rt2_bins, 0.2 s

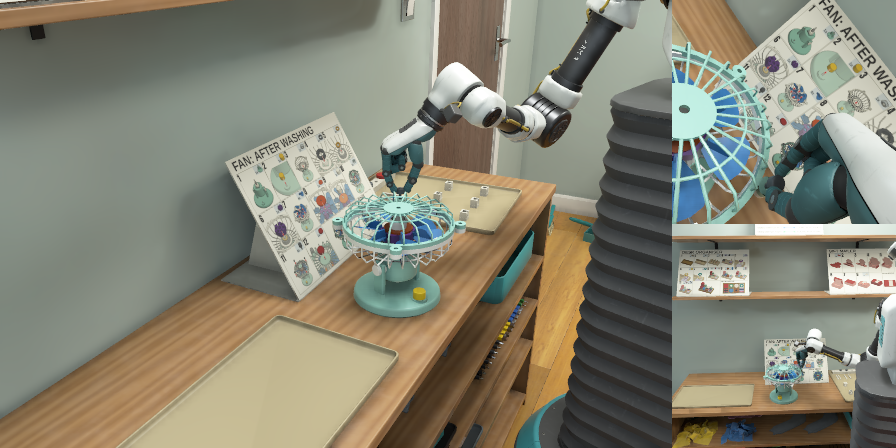R 436 -409 186, 0 0 -100, 68 -73 0, 4, tips 16 34 124, 16 60 125, 6 45 63, -10 43 56, -22 42 51. Base. Camera 1330 347 627, -63 -66 -41, -72 69 -2

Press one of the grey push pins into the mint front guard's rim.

0 128 128 125 128 128 128 255 130 140 122 131 115 121 128 128 128 128 128 129 128 128 128 128 128 128
